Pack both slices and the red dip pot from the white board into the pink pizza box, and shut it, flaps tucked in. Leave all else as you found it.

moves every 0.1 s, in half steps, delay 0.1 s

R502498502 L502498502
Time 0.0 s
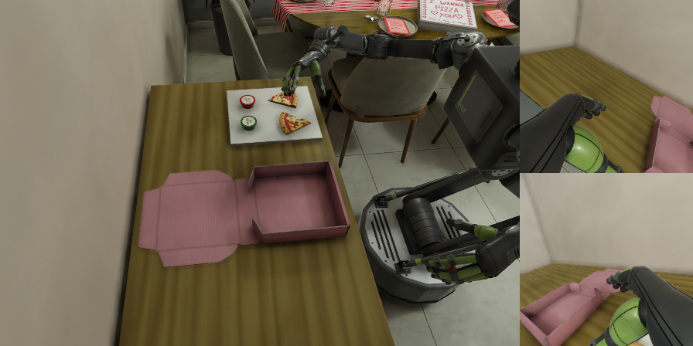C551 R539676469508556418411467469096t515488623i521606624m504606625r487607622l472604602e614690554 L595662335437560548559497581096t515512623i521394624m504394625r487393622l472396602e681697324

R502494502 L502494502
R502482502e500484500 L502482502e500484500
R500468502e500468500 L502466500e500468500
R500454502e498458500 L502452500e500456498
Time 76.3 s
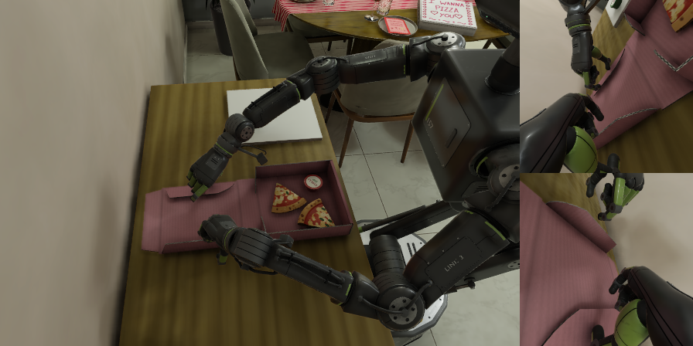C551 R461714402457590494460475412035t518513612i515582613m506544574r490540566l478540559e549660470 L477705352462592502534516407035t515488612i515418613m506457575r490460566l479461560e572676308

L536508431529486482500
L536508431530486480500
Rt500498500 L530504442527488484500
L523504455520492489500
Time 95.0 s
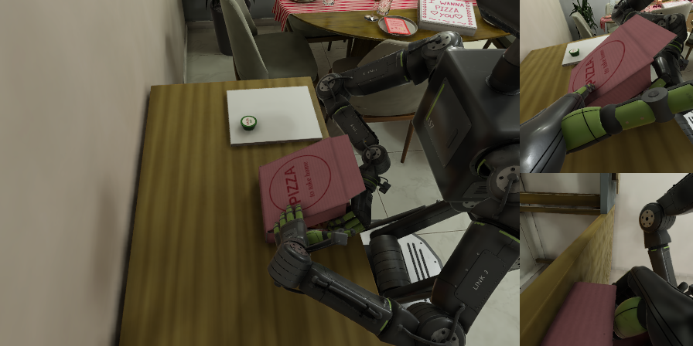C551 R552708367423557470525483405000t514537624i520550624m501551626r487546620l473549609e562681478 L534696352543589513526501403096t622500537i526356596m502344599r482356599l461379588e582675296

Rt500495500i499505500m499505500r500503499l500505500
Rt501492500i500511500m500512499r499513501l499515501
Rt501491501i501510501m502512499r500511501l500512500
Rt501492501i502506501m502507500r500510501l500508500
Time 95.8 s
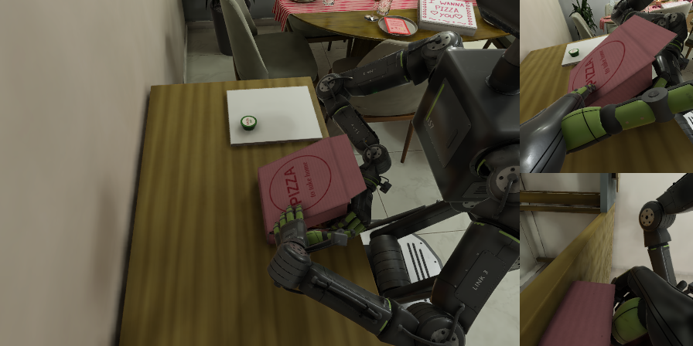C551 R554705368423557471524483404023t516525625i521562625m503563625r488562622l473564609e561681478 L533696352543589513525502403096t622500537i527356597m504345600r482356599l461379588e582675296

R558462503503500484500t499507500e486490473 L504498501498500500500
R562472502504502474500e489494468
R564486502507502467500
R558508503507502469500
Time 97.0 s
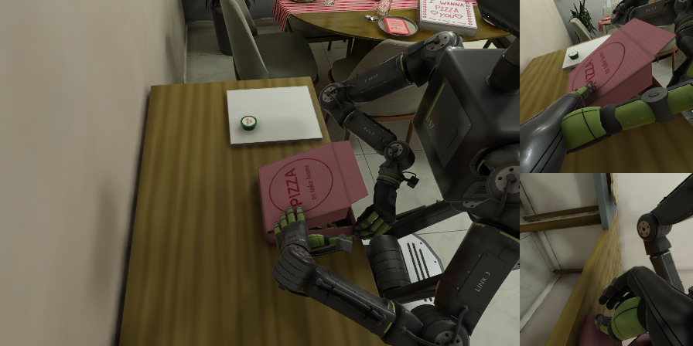C551 R570709369433570475518483403014t516533624i521562625m504562625r487563622l472565609e564686473 L533702352530594515521509403096t622500537i527357597m504345600r482356599l461379588e588678294

Rt499498500 L501536504513504534500
L499538506515504533500
Rt499497500 L497538506515506531500
L495530505514504525500
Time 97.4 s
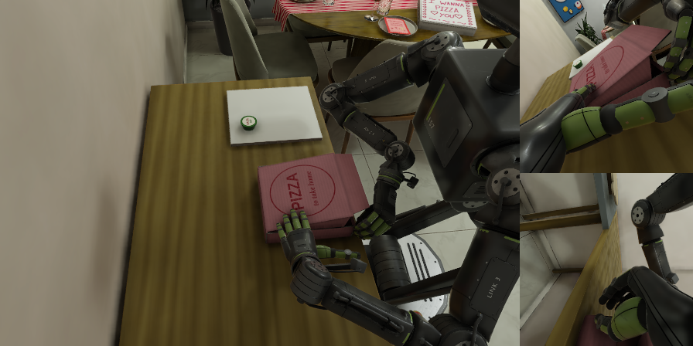C551 R569709369433570475518483403014t516533624i521562625m504562625r487563622l472565609e564686473 L532709352509597523516522404096t622500537i527356597m503346601r482356599l461379588e596682293

Rt499497501 L497522506509504518500
L499510504505502509500
L502502502
hold
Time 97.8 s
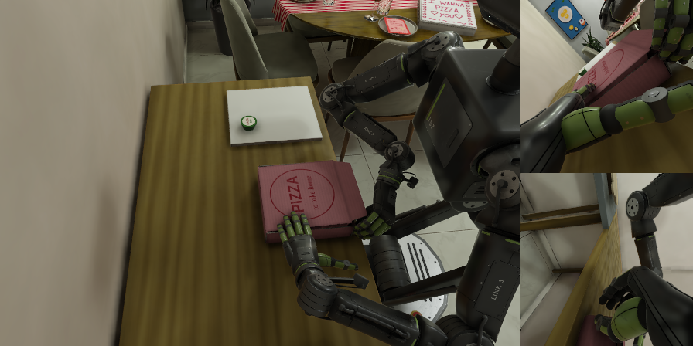C551 R569709369433570475518483403015t516532624i521562625m504562625r487563622l472565609e564686473 L530714353496595531510532406096t622500537i527356597m503346601r482356599l461379588e601686294

hold
R508494499499502492500t498491500i500506500m500506500r500506500l500506500
R516490499499502482500t498477499i500518500m500516500r500516500l500517500
R526486500501502472500t500469499i500528500m500529500r500523501l499526499
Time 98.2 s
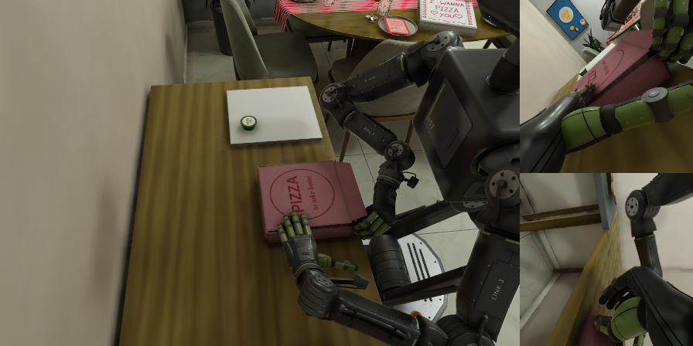C551 R570709369434571476517482403018t515530625i521563625m504563625r487564622l472565609e564686473 L530714353496595531511532406096t622500537i527356597m503346601r482356599l461379588e601686294

R532484501501504468500t501469500i500535500m500536500r500532501l499530495e493496483
R535484500500506465500t502478500m500527500r500528500l500520495e495500481
R531482499500508465500t501486498m500517499r500519498l501512495
R516468501497516469500i500505498r500509498l501507496
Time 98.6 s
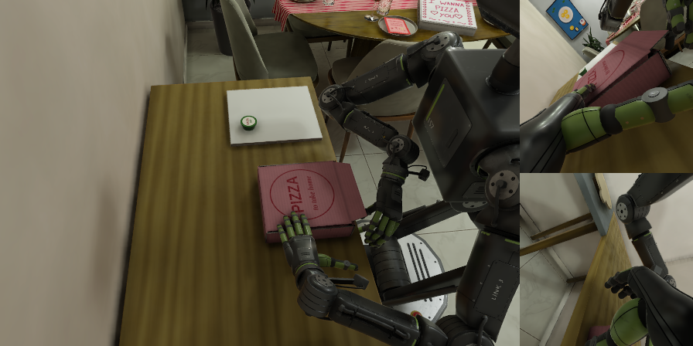C551 R577706369454586478508479403095t515492624i521602625m504602626r487601623l472599605e563687469 L530714353496595531510531406096t622500537i527356597m503346601r482356599l461379588e600686294

R497456504494522475500i500503499m500503500
R489450504493526479500
R485446506493528479500l499502499
R483448505493530481500
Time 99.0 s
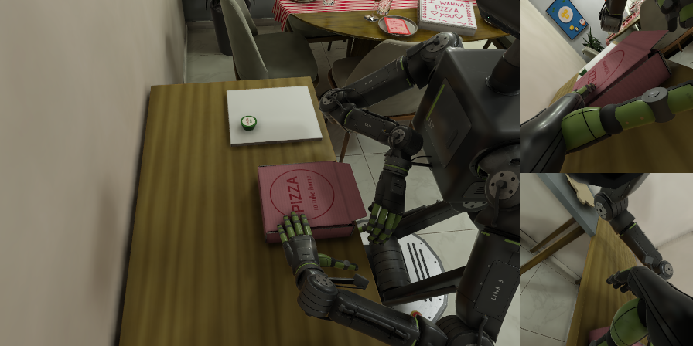C551 R577697369468593481488476404096t516488623i521606624m504607625r487606621l473603603e563687465 L530714353496595531510531406096t622500537i527356597m503346601r482356599l461379588e600686294

R483452507493530483500
R478466513492532485500
R472484520494534489500
R470494525495536491500
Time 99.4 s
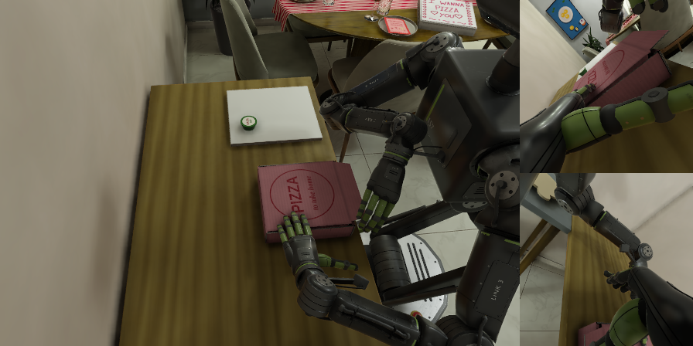C551 R573689371475595482466474410096t515488623i521606624m504607625r487606621l472604602e564688461 L530714353496595531510531406096t622500537i527356597m503346601r482356599l461379588e600686294

R467496527495536493500
R468498525495534493500
R470500525495534491500
R470498525495534491500e506504501
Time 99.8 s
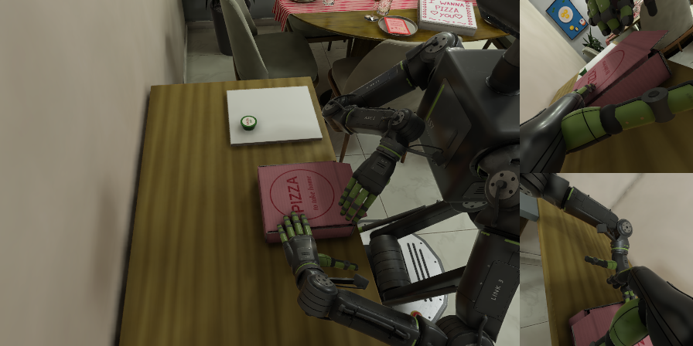C551 R565689377478596484439474425096t515488623i521606624m504607625r487606621l472605602e567691462 L530714353496595531510531406096t622500537i527356597m503346601r482356599l461379588e600686294

R470498523495532493500e504502501
R474498520497528495500
R483498516499520496500
R492496509498510498500
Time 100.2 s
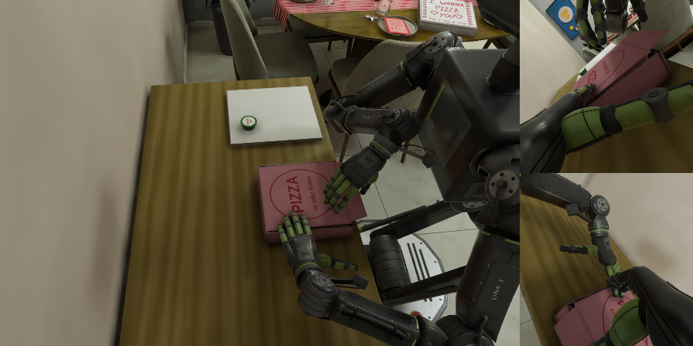C551 R559689381480597486423476442096t515488623i521606624m504607625r487606621l472605602e568692462 L530714353496595531510531406096t622500537i527356597m503346601r482356599l461379588e600686294

hold
hold
hold
hold
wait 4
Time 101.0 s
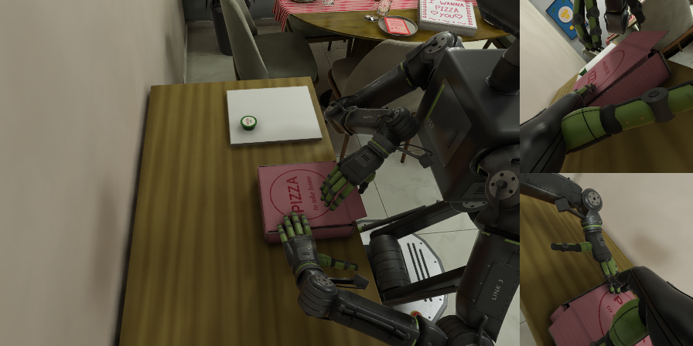C551 R559689382480597486421476444096t515488623i521606624m504607625r487606621l472605602e568692462 L530714353496595531510531406096t622500537i527356597m503346601r482356599l461379588e600686294

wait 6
R500518502505500495500
R500538502510500487500
R500546502511502484500
R502540502508502485500 L500494502
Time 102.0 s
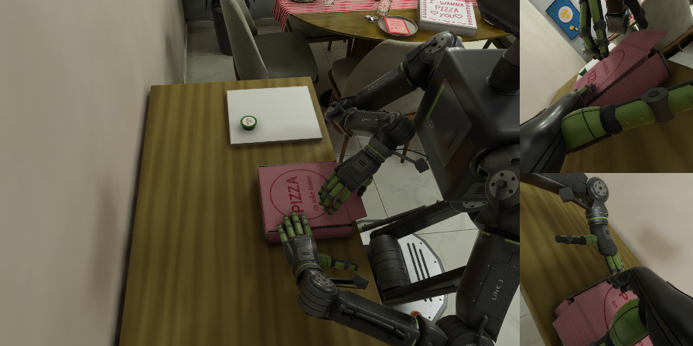C551 R559696382488599492419485443096t515488623i521606624m504607625r487606621l472605602e570694463 L530714353496595531510531406096t622500537i527356597m503346601r482356599l461379588e600686294

R502524502 L493480505
R504508503500500500500 L478466513502500502500
R504502503497498504500 L448474524503500505500
R504502503497498506500 L420492534507500505500
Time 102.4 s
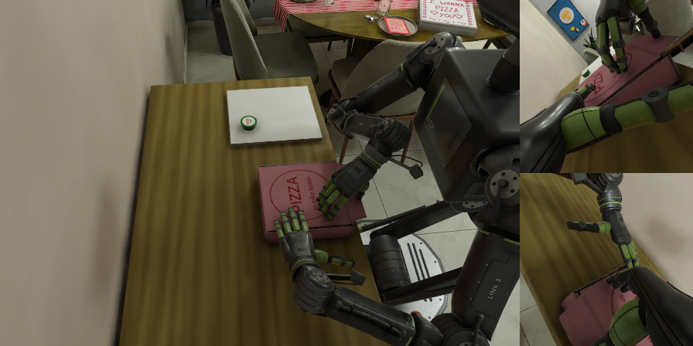C551 R559699382490599493419488443096t515488623i521606624m504607625r487606621l472605602e571695463 L527710355495595532510532406096t622500537i527357597m504347602r482356599l461379588e598686294

R502504502497500506500t500499500 L405502539508500503500
R502504502495500505500 L403506537507498505500
R504504503495500505500 L405508537507498505500
R503504505497500506500 L415518535507498505500
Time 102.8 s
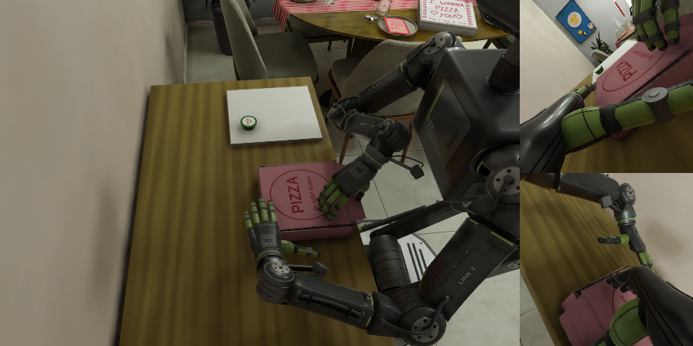C551 R559700382487599491419484443096t515488623i521606624m504607625r487606621l472605602e572695465 L503711364493592538510539408096t622500537i527357597m504347602r482356599l461379588e577685310

R504504503497500504500 L450544522503500505500
R502504502497500506500t499500499 L488566510501502504500
R504508503492500511500 L514552504500506502500
R503514505490500515500 L524522504500512502500
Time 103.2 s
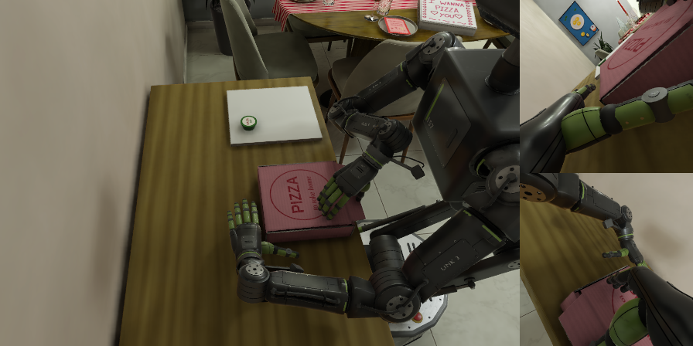C551 R559700382483598488420479443096t515487622i521606624m504607625r487606621l472605602e573696467 L498722367492591541507541409096t622500537i527357597m504347602r482356599l461379588e573686318

R501516506489500516500t500503501e516506539
R499514506489500516500t501505502e514504537 L508498501
R497512506t500507502
Rt500509503
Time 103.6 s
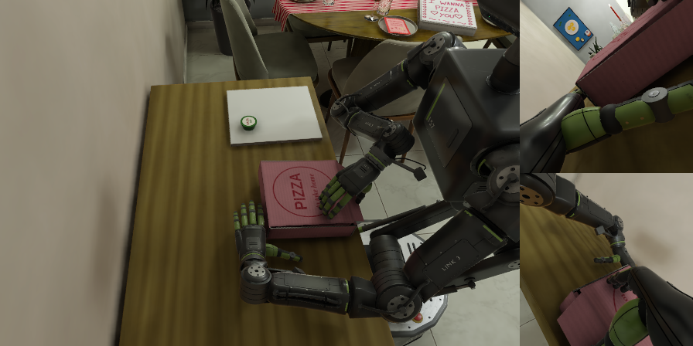C551 R559701382475595482422469445096t516486622i521606624m504607625r487606621l472605602e575697472 L500723367493591541503541409096t622500537i527357597m504347602r482356599l461379588e573686318

R498506502502502498500t499508502
R500502500508502491500t499506501
R503498496510500485500t499503500 L500498502
R509496497511500484500
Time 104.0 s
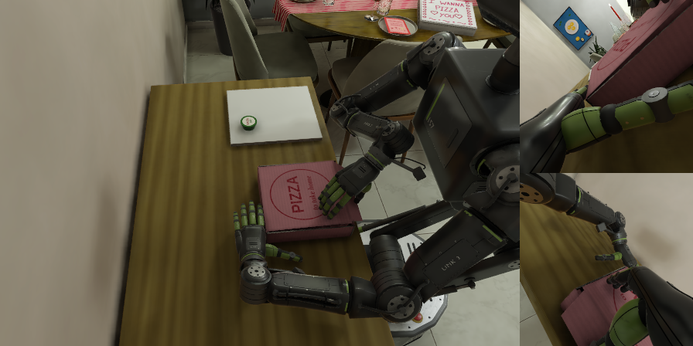C551 R560701382482598488420479444096t514491623i521606624m504607625r487606621l472605602e573696468 L500723367493591541503541409096t622500537i527357597m504347602r482356599l461379588e573686318

R520496499508500487500t501502501
R530500503t502501501
R526506504497500508500
R515512507489500516500t503499500
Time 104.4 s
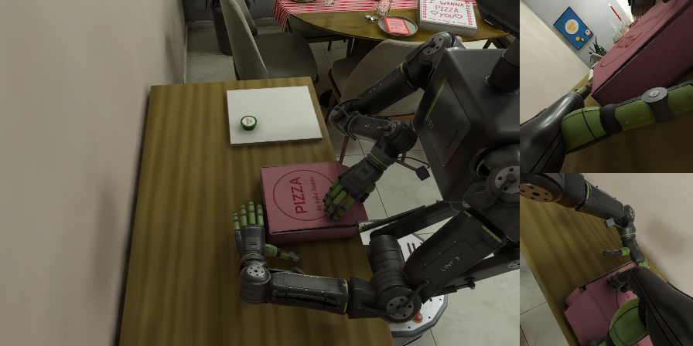C551 R564701382486599491419484443096t513494624i521606624m504607625r487606621l472605602e574697465 L500723367493591541503541409096t622500537i527357597m504347602r482356599l461379588e573686318

R509514508487500516500
R505514505490500513500t504498499
R502514502494500509500t505497499
Rm500499500
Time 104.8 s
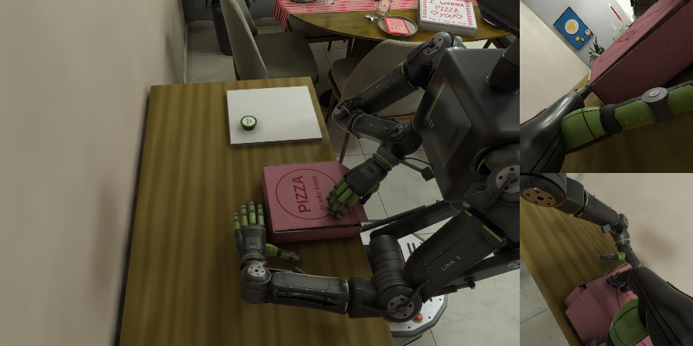C551 R565702383478596484421473444096t513495624i521606624m504607625r487606621l472605602e576698469 L500723367493591541503541409096t622500537i527357597m504347602r482356599l461379588e573686318

Rt505497500
R500510502m499498500
Rt506497500
hold
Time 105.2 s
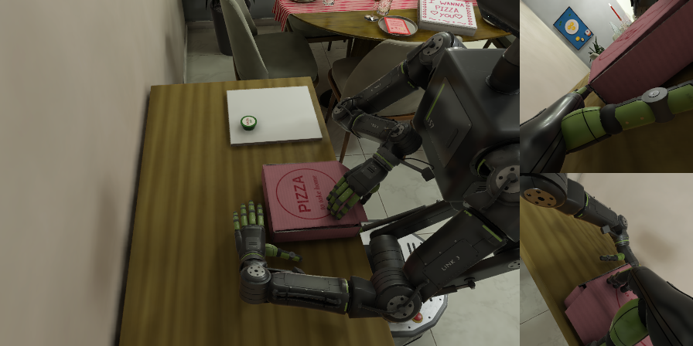C551 R565702383477596484422472444096t514494623i521606624m504607625r487606621l472605602e576699470 L500723367493591541503541409096t622500537i527357597m504347602r482356599l461379588e573686318

Rt506497500
hold
Rt507497500m499498501
hold
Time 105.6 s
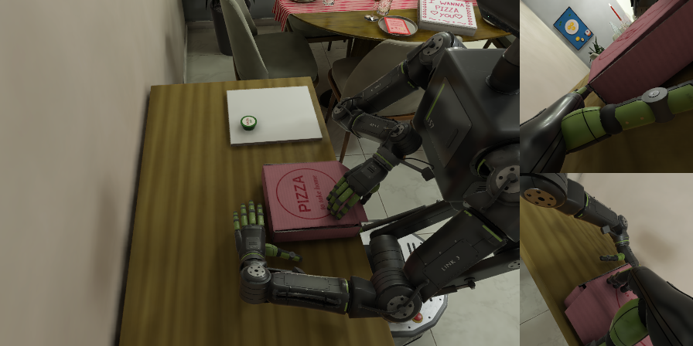C551 R565702383477596484422472444096t515494624i521606624m504607625r487606621l472605602e576698470 L500723367493591541503541409096t622500537i527357597m504347602r482356599l461379588e573686318

hold
hold
Rt507497499
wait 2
Rt509497500
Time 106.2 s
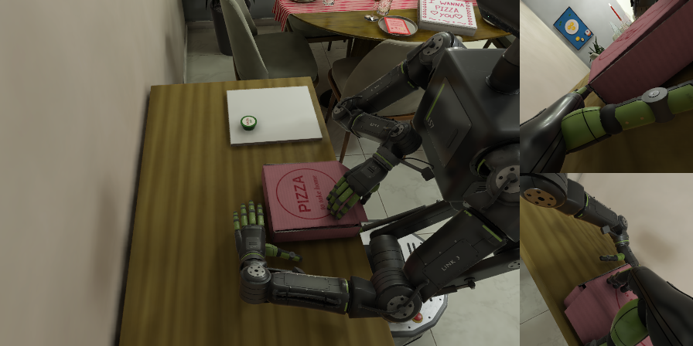C551 R565702383477596484422472444096t515494623i521606624m504607625r487606621l472605602e576698470 L500723367493591541503541409096t622500537i527357597m504347602r482356599l461379588e573686318

Rt510498500
Rt509498500
Rt508498500m498497501
hold
hold
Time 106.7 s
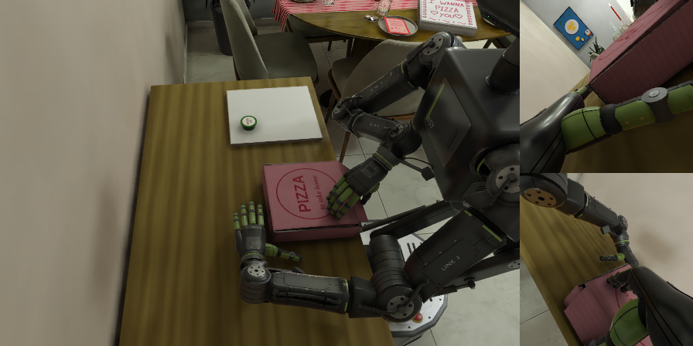C551 R565702383477596484422472444096t516494624i521606624m504607626r487606621l472605602e576698470 L500723367493591541503541409096t622500537i527357597m504347602r482356599l461379588e573686318

Rt507498499m499497500
Rt506497499
hold
Rt507498500
Rt506499500
Rt505499500
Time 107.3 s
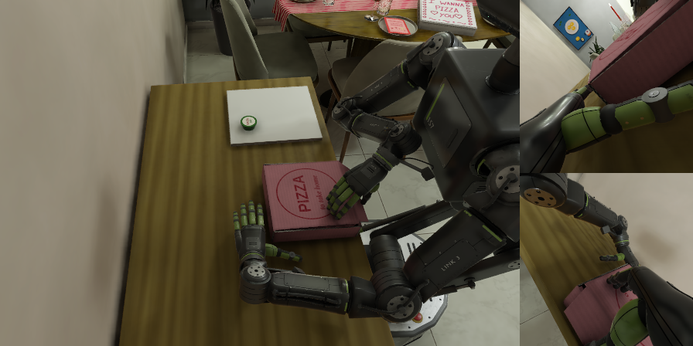C551 R565702383477596484422472444096t516494623i521606624m504607625r487606621l472605602e576698470 L500723367493591541503541409096t622500537i527357597m504347602r482356599l461379588e573686318

Rt503499500
Rt503499500
hold
hold
Rm500497501
hold
hold
hold
Rm501497501
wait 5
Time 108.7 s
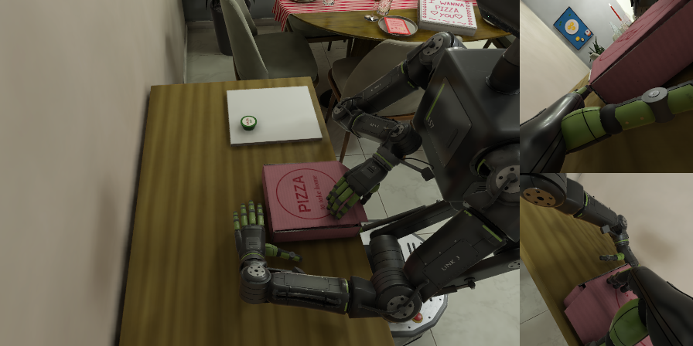C551 R565702383477596484422472444096t515494623i521606624m504607625r487606621l472605602e576699470 L500723367493591541503541409096t622500537i527357597m504347602r482356599l461379588e573686318

hold
hold
Rm500496500
hold
hold
hold
hold
hold
Rm500496501
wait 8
Rm501496502
hold
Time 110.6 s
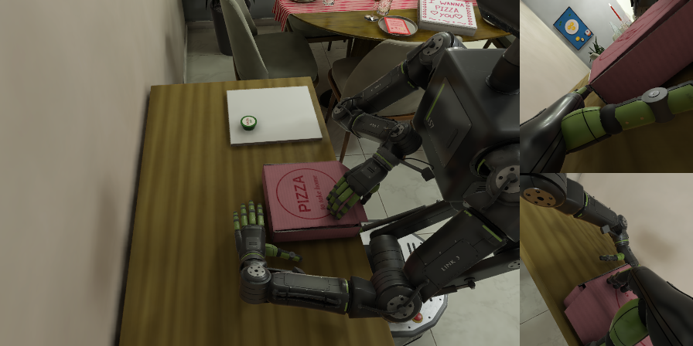C551 R565702383477596484422472444096t515494623i521606624m504606625r487606621l472605602e576699470 L500723367493591541503541409096t622500537i527357597m504347602r482356599l461379588e573686318

hold
hold
Rm500496500
R500508500
R496500497498498502500e491492505
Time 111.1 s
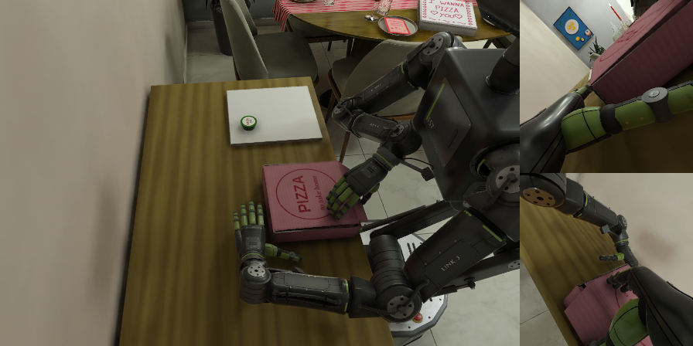C551 R565702383477596484422472445096t515494623i521606624m504606626r487606621l472605602e576698470 L500723367493591541503541409096t622500537i527357597m504347602r482356599l461379588e573686318

R491492494497498504500e487492504
R485490495495498505500m500500499
R482492497495500507500m500503499
R480494501492500509500
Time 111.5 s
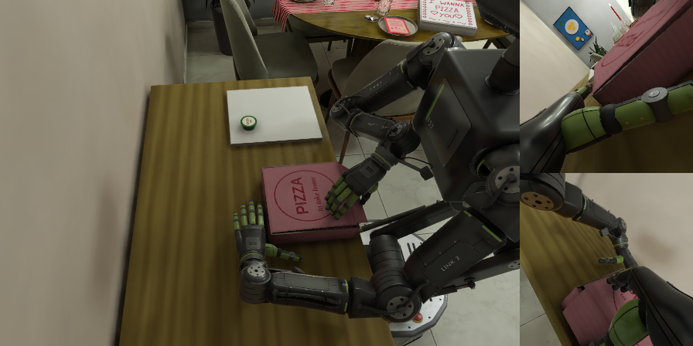C551 R562701382476595482423470444096t519492623i521606624m504603626r487606621l472605602e574697471 L500723367493591541503541409096t622500537i527357597m504347602r482356599l461379588e573686318

R482494501492500509500
Rt499501500m500501500
R495498503
Rt497503501
